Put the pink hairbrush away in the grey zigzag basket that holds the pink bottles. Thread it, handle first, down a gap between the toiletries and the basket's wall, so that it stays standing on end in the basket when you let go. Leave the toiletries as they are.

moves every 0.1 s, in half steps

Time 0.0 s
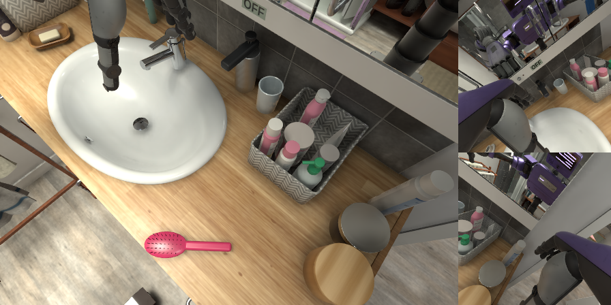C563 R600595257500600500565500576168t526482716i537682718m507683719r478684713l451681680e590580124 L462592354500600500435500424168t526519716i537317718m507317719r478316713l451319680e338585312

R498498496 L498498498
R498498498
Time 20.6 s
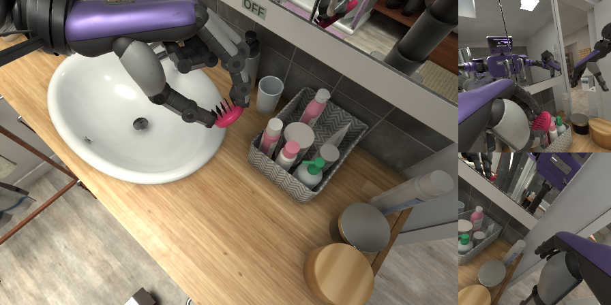C563 R600595257500600500565500576168t526482716i537682718m507683719r478684713l451681680e585552110 L499588320557579475421542455040t526451718i542384720m511386719r482425598l461427589e317500308

L515496517481478479500
L519494515481478477500
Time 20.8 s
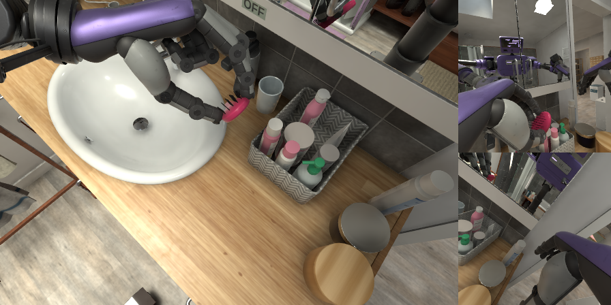C563 R600595257500600500565500576168t526482716i537682718m507683719r478684713l451681680e585552110 L502587323566570474431544443040t526451718i542384720m511386719r482425598l461427589e316505308

L520500513483478477500
L520500511483476475500
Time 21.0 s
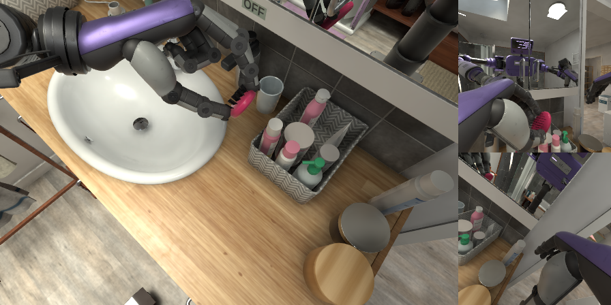C563 R600595257500600500565500576168t526482716i537682718m507683719r478684713l451681680e585552110 L505587325574563475440545434040t526451718i542384720m511386719r482425598l461427589e316512308

L522502511485476475500e530588501
L524504509485478475500e536588499
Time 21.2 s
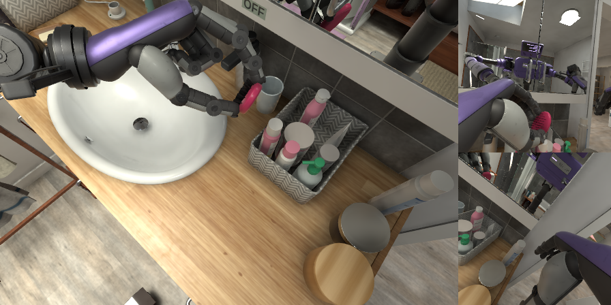C563 R600595257500600500565500576168t526482716i537682718m507683719r478684713l451681680e585552110 L508587327581555479450545426040t526451718i542384720m511386719r482425598l461427589e317519308

L526506509485478475500e542588498
L528506509485476473500e554584498
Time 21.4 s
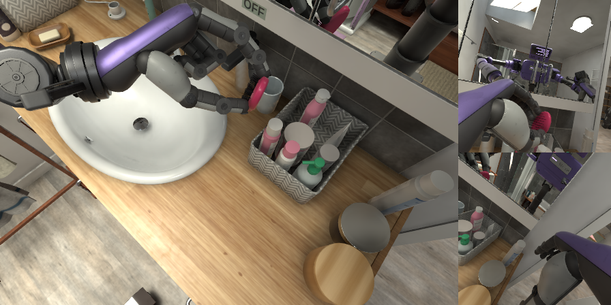C563 R600595257500600500565500576168t526482716i537682718m507683719r478684713l451681680e585552110 L510586329586548481458545421040t526451718i542384720m511386719r482425598l461427589e319526308

L530512507485474475500e564580496
L534510507487474475500e574576495
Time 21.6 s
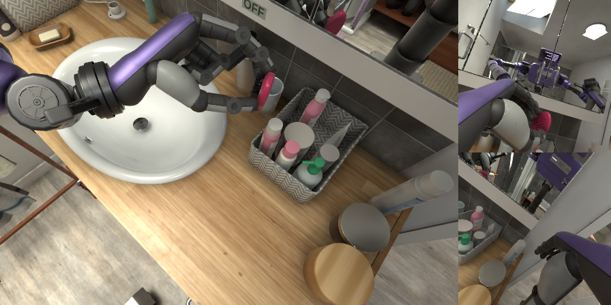C563 R600595257500600500565500576168t526482716i537682718m507683719r478684713l451681680e585552110 L514588331592537489473542414040t526451718i542384720m511386719r482425598l461427589e323533307

L536510507489476476500
L538516505489474476500
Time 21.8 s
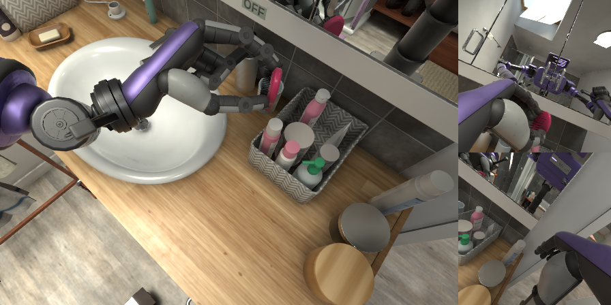C563 R600595257500600500565500576168t526482716i537682718m507683719r478684713l451681680e585552110 L517588332595530494481541411040t526451718i542384720m511386719r482425598l461427589e328540307

L542518508489472478500
L544520506489472478500
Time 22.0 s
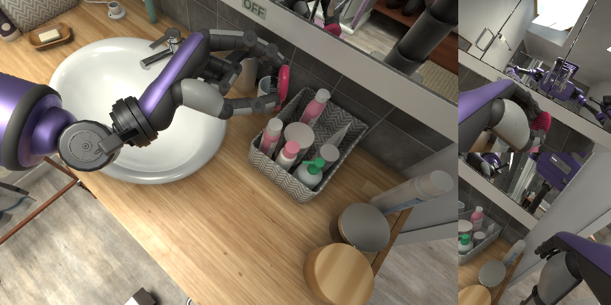C563 R600595257500600500565500576168t526482716i537682718m507683719r478684713l451681680e585552110 L522590335597522503494538408040t526451718i542384720m511386719r482425598l461427589e336548305

L546518504491472480500
L544520502493474484500e611564468
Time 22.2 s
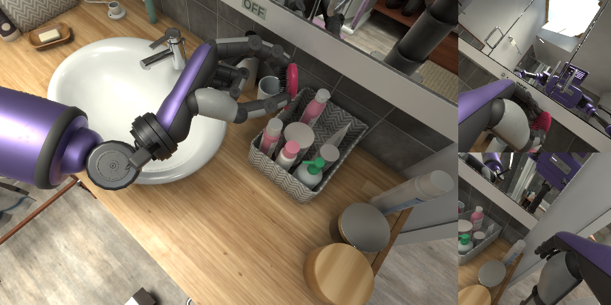C563 R600595257500600500566500576168t526482716i537682718m507683719r478684713l451681680e585552110 L528592337598513514509533406040t526451718i542384720m511386719r482425598l461427589e345555303

L540516501494476488500e603552468
L534514499494480492500e591546469
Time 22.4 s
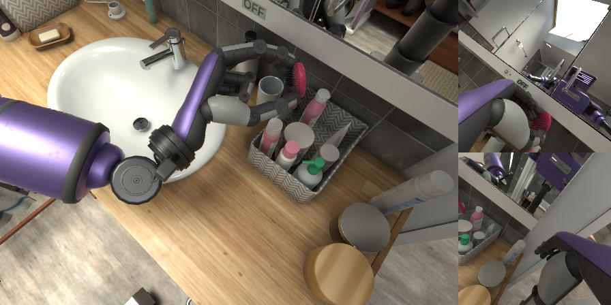C563 R600595257500600500566500576168t526482716i537682718m507683719r478684713l451681680e585552110 L531593338597510520516531406040t526451718i542384720m511386719r482425598l461427589e354560300

L526512497496484494500e575536473
L518506497498488496500
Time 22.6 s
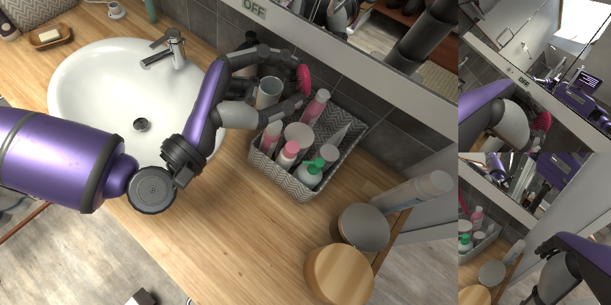C563 R600595257500600500565500576168t526482716i537682718m507683719r478684713l451681680e585552110 L534595339596508526523529407040t526451718i542384720m511386719r482425598l461427589e359564297

L510500496
hold
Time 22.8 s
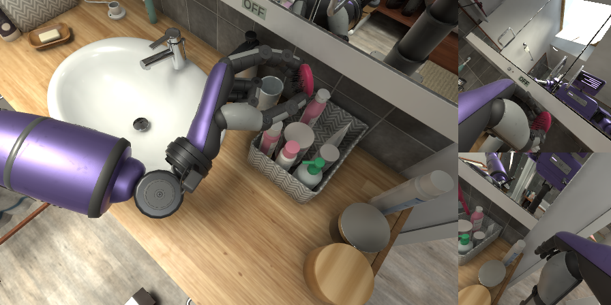C563 R600595257500600500565500576168t526482716i537682718m507683719r478684713l451681680e585552110 L535596339596507528525529408040t526451718i542384720m511386719r482425598l461427589e362565296

hold
hold
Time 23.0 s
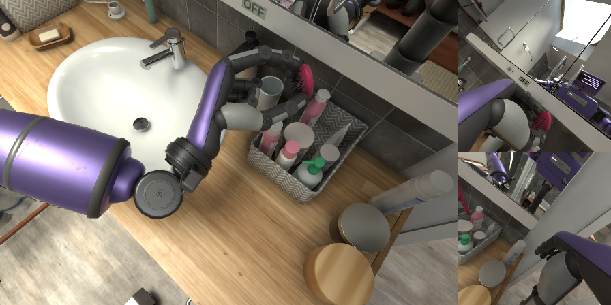C563 R600595257500600500565500576168t526482716i537682718m507683719r478684713l451681680e585552110 L535596339596507528525529408040t526451718i542384720m511386719r482425598l461427589e362565296

hold
hold
L500496496
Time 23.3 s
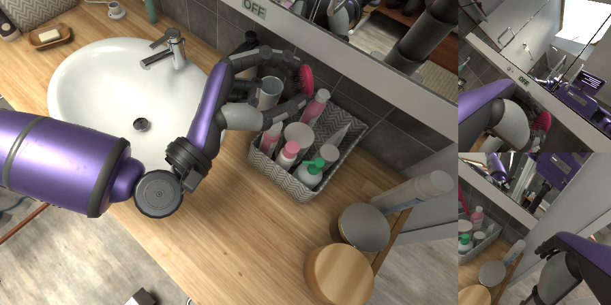C563 R600595257500600500565500576168t526482716i537682718m507683719r478684713l451681680e585552110 L535596339596507528525529408040t526451718i542384720m511386719r482425598l461427589e362565296

L500494496
hold
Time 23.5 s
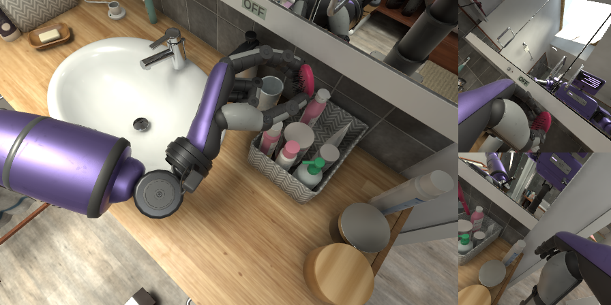C563 R600595257500600500565500576168t526482716i537682718m507683719r478684713l451681680e585552110 L535595339596507528525529408040t526451718i542384720m511386719r482425598l461427589e362565296

hold
hold
hold
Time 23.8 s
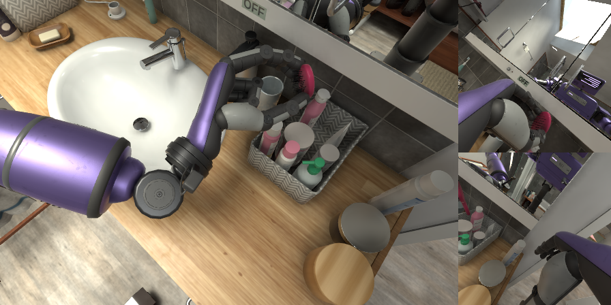C563 R600595257500600500565500576168t526482716i537682718m507683719r478684713l451681680e585552110 L535595339596507528525529408040t526451718i542384720m511386719r482425598l461427589e362565296

Le513524484
Le505548474
